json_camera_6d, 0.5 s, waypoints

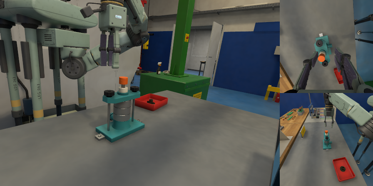R -89 -98 476, -7 96 27, -55 -26 79, 50. Base. Camera 273, 7 -96 -27
{"arm": {"position": [-0.089, -0.098, 0.476], "rotation": [-0.831, 0.092, -0.549, -0.553, -0.258, 0.792], "gripper": 0.050}, "base": [0.000, 0.000, 0.000]}

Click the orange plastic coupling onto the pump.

{"arm": {"position": [-0.167, -0.101, 0.468], "rotation": [-0.830, 0.092, -0.549, -0.553, -0.261, 0.792], "gripper": 0.050}, "base": [0.000, 0.000, 0.000]}
